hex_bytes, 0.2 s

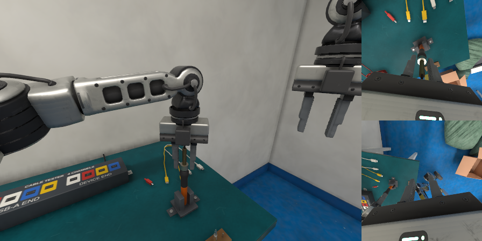R 276 120 284, 0 100 0, 82 0 -57, 34. L 9 239 330, 0 100 0, 99 0 -12, 30. Base. Camera 386, 0 34 94, 100 0 0

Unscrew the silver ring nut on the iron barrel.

800800800800800800B128018027FC7FB801A5CFFF800800800
